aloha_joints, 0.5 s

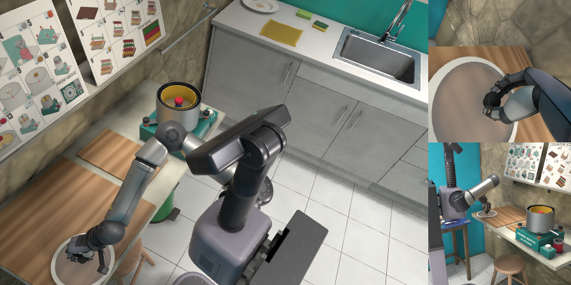R joints 115 -12 65 103 -115 -52 97, 363 237 41, 0 0 -100, 83 56 0, 23, tips 12 20 105, 21 55 106, 5 56 105, -8 35 51. Torso joints 754. Base. Camera -54 388 1020, 31 -60 -74, -79 -60 16
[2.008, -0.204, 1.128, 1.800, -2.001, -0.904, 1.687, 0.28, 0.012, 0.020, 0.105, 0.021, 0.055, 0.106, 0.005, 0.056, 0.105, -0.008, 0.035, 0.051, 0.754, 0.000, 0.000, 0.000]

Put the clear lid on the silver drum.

[2.162, 0.138, 1.145, 2.053, -1.905, -0.894, 1.570, 0.10, 0.014, 0.027, 0.104, 0.020, 0.050, 0.105, 0.005, 0.055, 0.104, -0.008, 0.035, 0.050, 0.754, 0.000, 0.000, 0.000]
